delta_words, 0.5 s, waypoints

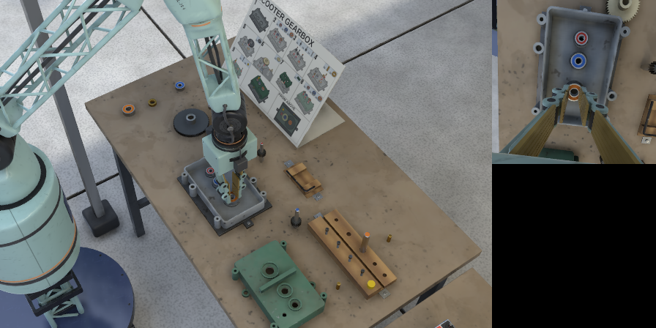R -40 1491 1030, 0 100 0, 84 0 55, 22. Camera 1547, 0 80 60, 100 0 0

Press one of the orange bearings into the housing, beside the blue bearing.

R right 2 up 39 away 4 tipleft 1 open 7
